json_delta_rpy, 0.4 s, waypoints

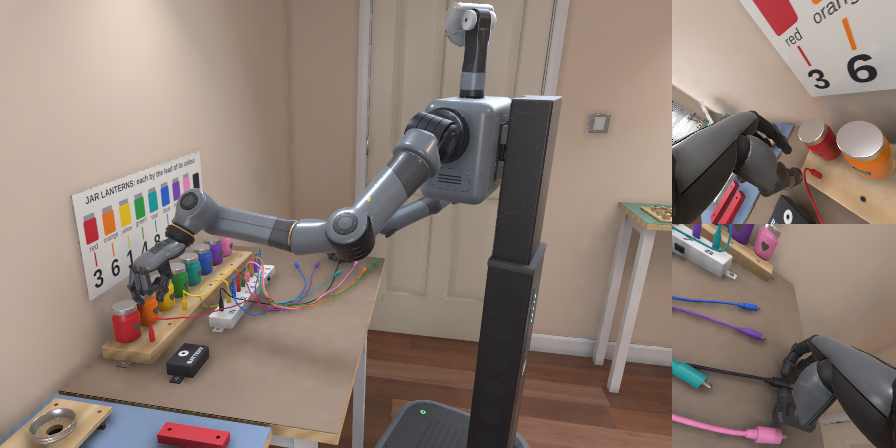R 443 -31 -1, 0 1 -100, 100 -6 0, 7, tips 18 30 107, 25 63 109, 6 44 75, -13 40 67. L 530 652 136, -3 10 -99, -28 -96 -9, 9, tips 24 -26 124, 25 -67 125, 6 -35 75, -12 -33 68. Base. Camera -283 1255 617, 48 -82 -31, -86 -50 1

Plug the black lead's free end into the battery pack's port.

{"right": {"position": {"x": 0.1, "y": 0.1, "z": -1.1}, "rotation": {"roll": -0.2, "pitch": 0.2, "yaw": 0.0}, "grip": 0.00, "thumb": {"thumb_x": 0.0, "thumb_y": 3.9, "thumb_z": 0.0}, "index": {"index_x": -0.3, "index_y": -7.2, "index_z": -0.1}, "middle": {"middle_x": 0.0, "middle_y": -0.1, "middle_z": 0.0}, "ring": {"ring_x": -0.2, "ring_y": 0.1, "ring_z": -0.5}}, "left": {"position": {"x": 0.5, "y": 0.0, "z": -0.3}, "thumb": {"thumb_x": -0.2, "thumb_y": 0.3, "thumb_z": 0.2}, "index": {"index_x": -0.2, "index_y": -0.6, "index_z": 0.0}, "middle": {"middle_x": 0.0, "middle_y": -0.1, "middle_z": -0.1}, "ring": {"ring_x": -0.3, "ring_y": 0.0, "ring_z": 0.1}}, "base": {"forward": 0.1, "left": 0.0, "turn_left": 0.0}}
